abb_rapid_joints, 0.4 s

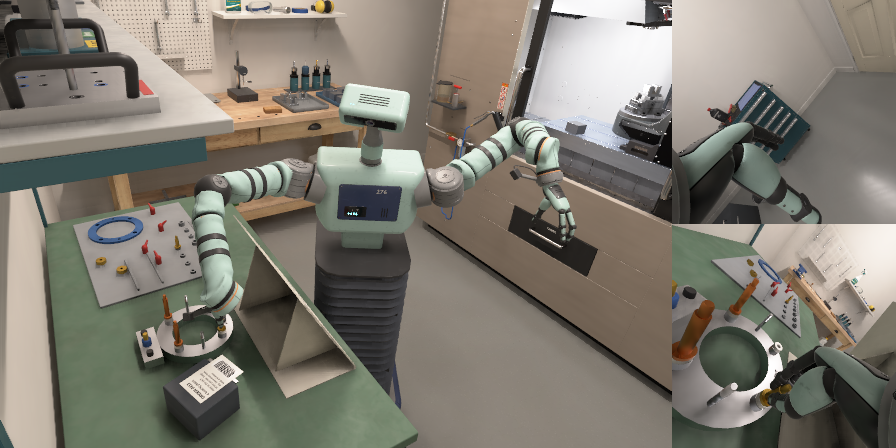R joints 102 64 -114 74 -107 131 -42, 463 -386 75, -6 0 -100, -97 -25 6, 3, tips 13 30 104, 20 45 105, 5 46 105. L joints 77 140 -51 129 126 -79 67, 329 449 304, 0 0 -100, -91 -42 0, 81, tips 13 10 103, 18 -89 104, 3 -90 105. Torso joints 229. Base. Camera 1344 -140 882, -87 3 -50, 1 100 5
T_ROB_R: MoveAbsJ [101.5,64.3,-113.9,73.7,-107.0,130.7,-42.4], vmax, fine, tool0;
T_ROB_R: g_MoveTo 2.7;
T_ROB_R: Set_thumb [13.3,30.2,103.8];
T_ROB_R: Set_index [20.1,44.8,105.3];
T_ROB_R: Set_middle [5.1,46.3,104.7];
T_ROB_L: MoveAbsJ [76.8,140.4,-50.8,128.7,126.2,-79.1,67.1], vmax, fine, tool0;
T_ROB_L: g_MoveTo 80.6;
T_ROB_L: Set_thumb [12.7,10.3,103.3];
T_ROB_L: Set_index [17.8,-89.0,104.3];
T_ROB_L: Set_middle [3.4,-89.5,105.2];
Set_torso [229.3];
Set_base [0.0,0.0,0.0];

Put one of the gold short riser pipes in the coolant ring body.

T_ROB_R: MoveAbsJ [101.4,64.3,-113.9,73.6,-107.0,130.5,-42.4], vmax, fine, tool0;
T_ROB_R: g_MoveTo 7.2;
T_ROB_R: Set_thumb [13.1,27.1,104.1];
T_ROB_R: Set_index [20.3,47.8,105.5];
T_ROB_R: Set_middle [4.0,48.2,105.0];
T_ROB_L: MoveAbsJ [76.8,140.4,-50.8,128.7,126.2,-79.1,67.2], vmax, fine, tool0;
